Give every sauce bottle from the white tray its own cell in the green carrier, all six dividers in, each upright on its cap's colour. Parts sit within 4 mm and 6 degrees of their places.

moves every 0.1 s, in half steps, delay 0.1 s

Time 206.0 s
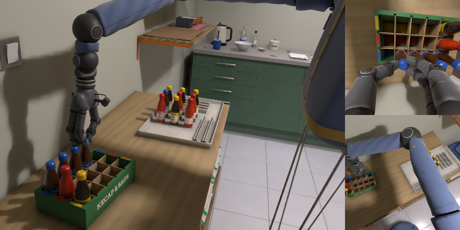C524 R437629480497600492462491408016t500480676i515518678m485518678e514502555

Rt500497500i500503500m500503500
hold
R502494496
R503472497t500501500
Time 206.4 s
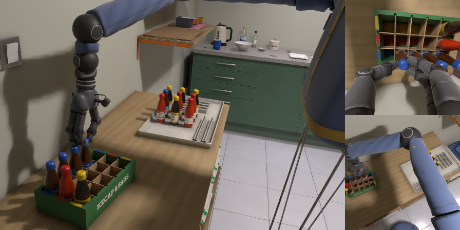C524 R437629480497600492462491408022t500477676i515522678m485521678e514503555

R507448502t500498500i500503500m500504500
R523442525500502500500t500497500i500504500
R542454551501506499500
R556474571501508499500e542482579
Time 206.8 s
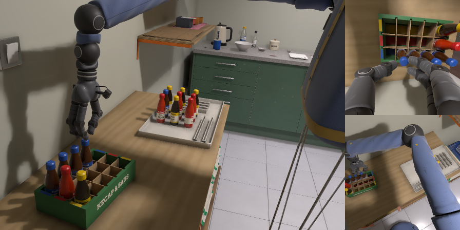C524 R439621482497600492461491408027t500475676i515524678m485524678e516498559

R564492580500508500500t500499501m500501500e550490582
R568500584500508500500t500499501e557500586
R567502582501508499500e557500581
R569500581500508497500e561498579
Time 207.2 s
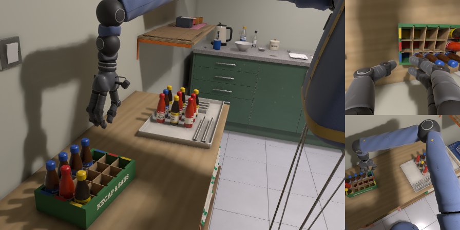C524 R452618499496600492456491411030t500473677i515526678m485526678e527495577

R569502581500510497500
R567502582500510500500
R567502582500508500500
R568500584501508499500e574498570
